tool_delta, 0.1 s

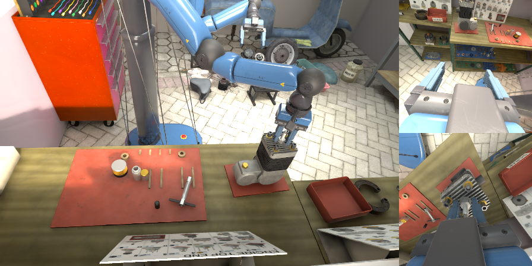R 324 567 534, 0 100 0, 96 0 -29, 30. L 300 526 1114, -3 54 -84, -100 0 4, 94. Base. Camera 803, 6 72 69, 100 -8 0

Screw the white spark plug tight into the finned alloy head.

R500500500500500460500 L500500500 B500500500
